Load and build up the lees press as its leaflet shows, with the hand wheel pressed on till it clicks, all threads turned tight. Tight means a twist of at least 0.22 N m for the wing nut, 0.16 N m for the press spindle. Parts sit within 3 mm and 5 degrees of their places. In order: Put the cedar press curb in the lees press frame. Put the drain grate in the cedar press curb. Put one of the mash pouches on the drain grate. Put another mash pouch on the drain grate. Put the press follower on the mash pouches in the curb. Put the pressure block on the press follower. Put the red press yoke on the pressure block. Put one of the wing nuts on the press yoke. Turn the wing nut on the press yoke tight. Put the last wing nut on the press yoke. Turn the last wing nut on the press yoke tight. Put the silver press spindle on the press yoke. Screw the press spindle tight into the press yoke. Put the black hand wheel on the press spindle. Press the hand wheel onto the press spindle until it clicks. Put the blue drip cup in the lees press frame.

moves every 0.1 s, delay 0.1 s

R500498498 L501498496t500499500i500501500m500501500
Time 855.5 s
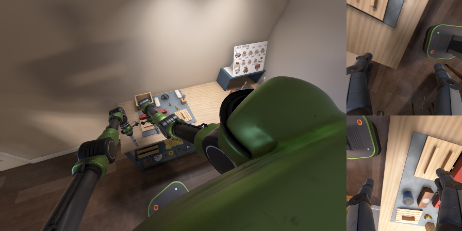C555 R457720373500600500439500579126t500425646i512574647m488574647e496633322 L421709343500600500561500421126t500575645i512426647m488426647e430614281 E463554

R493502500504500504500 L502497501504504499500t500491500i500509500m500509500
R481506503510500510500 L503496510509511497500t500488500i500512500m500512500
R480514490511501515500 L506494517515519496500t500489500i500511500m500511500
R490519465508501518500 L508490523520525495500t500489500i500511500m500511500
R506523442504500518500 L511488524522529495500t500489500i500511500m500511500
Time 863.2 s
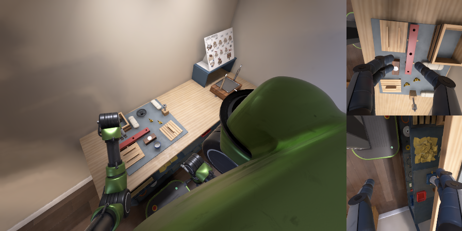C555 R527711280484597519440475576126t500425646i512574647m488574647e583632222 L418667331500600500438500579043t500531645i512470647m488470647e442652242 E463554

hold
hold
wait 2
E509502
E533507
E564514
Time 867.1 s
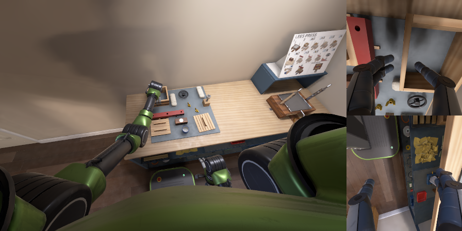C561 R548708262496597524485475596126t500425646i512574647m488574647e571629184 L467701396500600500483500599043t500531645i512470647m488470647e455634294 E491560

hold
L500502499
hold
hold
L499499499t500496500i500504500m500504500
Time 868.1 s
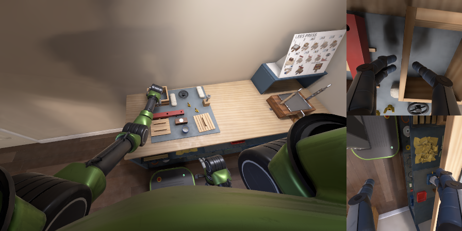C561 R548708262496597524485475596126t500425646i512574647m488574647e571629184 L467707396500600500483500599032t500525645i512477647m488477647e455634295 E491560

Lt500496500i500505500m500505500
Lt500496500i500505500m500505500
Lt500496500i500505500m500505500
Lt500496500i500505500m500505500
Lt500496500i500505500m500505500
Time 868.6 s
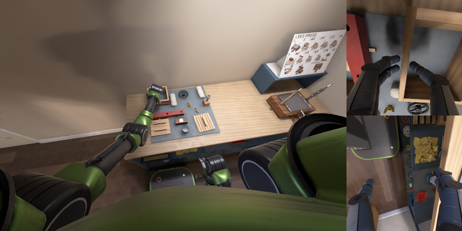C561 R548708262496597524485475596126t500425646i512574647m488574647e570629184 L467707396500600500483500599018t500519645i512484647m488484647e455634295 E491560

Lt500496500i500505500m500505500
Lt500496500i500505500m500505500
Lt500496500i500501500m500501500
Lt500496500
Lt500490496i500510496m500510496
Lt500479489i500520491m500520491
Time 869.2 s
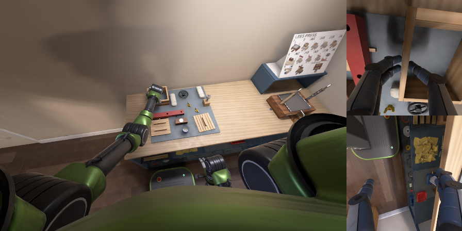C561 R548708262496597524485475596126t500425646i512574647m488574647e570629184 L467707396500600500483499599009t500514646i512487647m488487647e455634295 E491560

Lt500472482i500527486m500527486
L500496499
L500482499t500472483
L501464498
L507444495i500525487m500525487
L515431489
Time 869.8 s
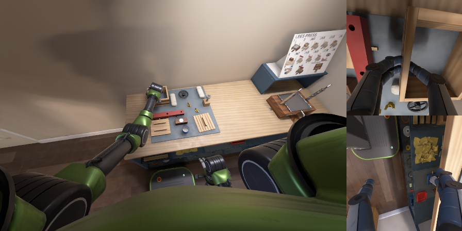C561 R548708261496597524485475596126t500425646i512574647m488574647e571629184 L467702395500600500483500599006t500513645i512490646m488490646e455635293 E491560

L531431479
L546440469
L557450462i500523488m500523488
L561454460500500500500
L562456458
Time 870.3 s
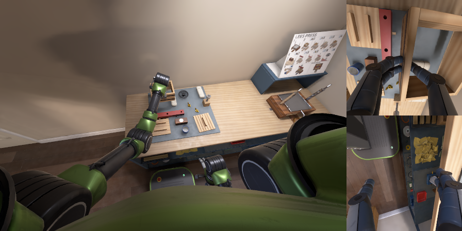C561 R549708262496597524485475596126t500425646i512574647m488574647e571629184 L482675386500600501483499599006t500513645i512490646m488490646e460638288 E491560

L562457458
L562457458
L563456458
L563456458501500500500
L563456458502501500500
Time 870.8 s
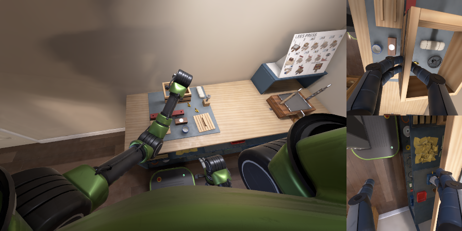C561 R548708262496597524485475596126t500425646i512574647m488574647e570629184 L510657369500600500483500599006t500513645i512490646m488490646e473637284 E491560

L562457458504501500500
L561457458505500501500
L560458459506500501500
L557460461507500501500
L546467467506500501500t500470481i500523489m500523489
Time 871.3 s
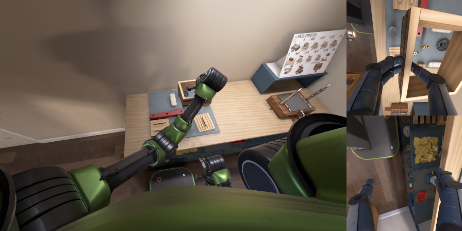C561 R548708262496597524485475596126t500425646i512574647m488574647e570629184 L538638351499600506483494598006t500513645i512490646m488490646e490631279 E491560

L533475475505500501500
L517486486503500500500
L507493494
hold
hold
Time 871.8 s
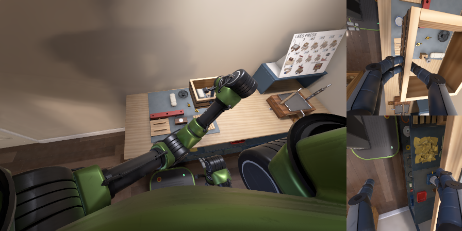C561 R548708262496597524485475596126t500425646i512574647m488574647e570629185 L552629342498599512484488598006t500513645i512490646m488490646e499626276 E491560

hold
hold
B500498500
B500494500
B500489500
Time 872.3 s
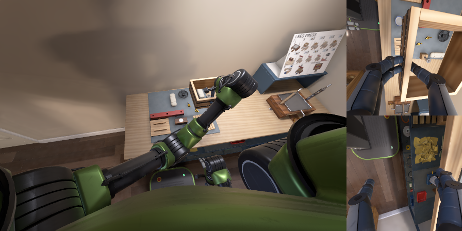C561 R548708262496597524485475596126t500425646i512574647m488574647e571629184 L552628342498599511484489598006t500513645i512490646m488490646e500625276 E491560

B500485500
L501499499 B500481500
B500477501
B500473501
B500469500
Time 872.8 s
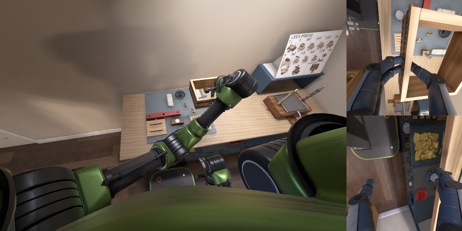C561 R548708262496597524485475596126t500425646i512574647m488574647e570629184 L552628342498599511484489598006t500513645i512490646m488490646e500625276 E491560

B500466500
B500462501
B501458501
B501455501
B500453501
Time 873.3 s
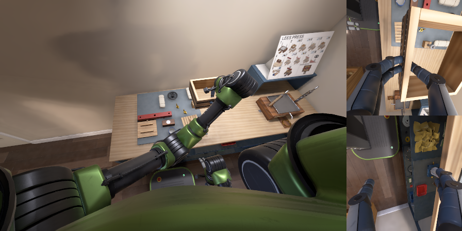C561 R549708262496597524485475596126t500425646i512574647m488574647e571629185 L552628342499599511484489598006t500513645i512490646m488490646e500625276 E491560

B500450501
B500447501
B500445501
B501443501
B501441501
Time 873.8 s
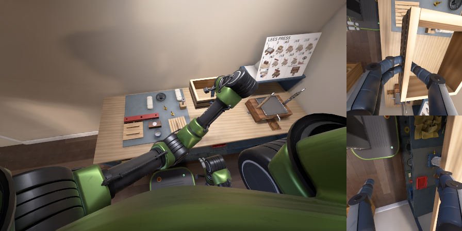C561 R548708262496597524485475596126t500425646i512574647m488574647e570629184 L552629342498599511484489598006t500513645i512490646m488490646e500625276 E491560

B500439501
B500438501
B501438501
Lt500469480i500522490m500522490 B501437501
B500436501
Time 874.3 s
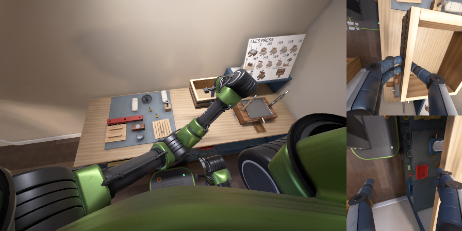C561 R548708262496597524485475596126t500425646i512574647m488574647e570629184 L552629342498599511484489598006t500513645i512490646m488490646e500625276 E491560

B500436501
B501437501
B501438501
B500438501
B500439501
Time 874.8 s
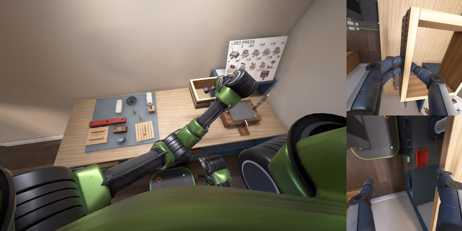C561 R548708262496597524485475596126t500425646i512574647m488574647e570629184 L552629342498599511484489598006t500513645i512490646m488490646e499625276 E491560

B501441501
B501442501
B500444501
B500447501
B500449501
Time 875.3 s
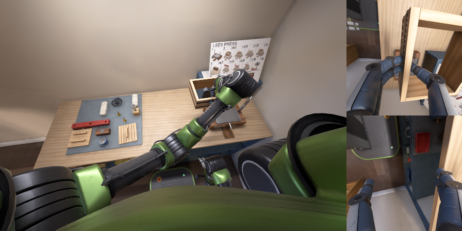C561 R548708262496597524485475596126t500425646i512574647m488574647e570629184 L552629342498599511484489598006t500513645i512490646m488490646e499626276 E491560

B500451501
B501455501
B501458501
B500461501
B500464500
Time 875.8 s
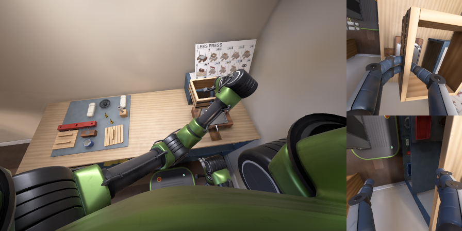C561 R548708262496597524485475596126t500425646i512574647m488574647e570629184 L551629342498599511484489598006t500513645i512490646m488490646e499626276 E491560

B500468500
B500472501
B500476501
B500480500
B500485500
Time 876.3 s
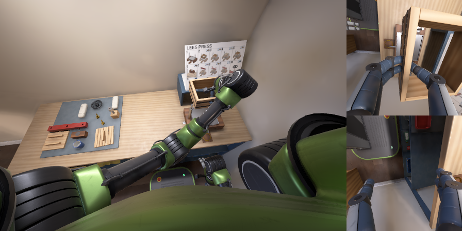C561 R548708262496597524485475596126t500425646i512574647m488574647e570629184 L551629342498599511484489598006t500513645i512490646m488490646e499626276 E491560

B500489500
B500493500
hold
hold
hold
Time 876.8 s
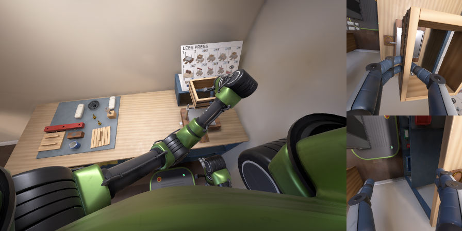C561 R548708262496597524485475596126t500425646i512574647m488574647e570629184 L551629342498599511484489598006t500513645i512490646m488490646e499626276 E491560

L505504497501501500500
L512510496
L513514495501501501500
L508513496
L503508497501501500500
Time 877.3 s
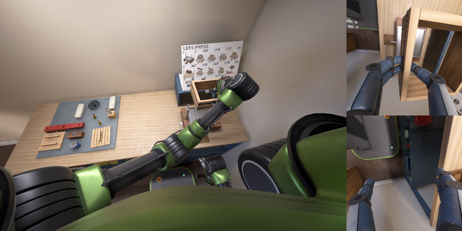C561 R548708262496597524485475596126t500425646i512574647m488574647e570629184 L555632341498599511485488598006t500513645i512490646m488490646e500626275 E491560

hold
hold
hold
hold
L499512498503500500500
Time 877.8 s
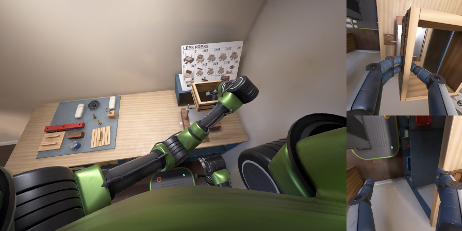C561 R548708262496597524485475596126t500425646i512574647m488574647e571629184 L556634341498599512485488598006t500513645i512490646m488490646e500627274 E491560

L498527498505500501500
L498544497
L497554498503500501500
L498561498
L499565499502500500500
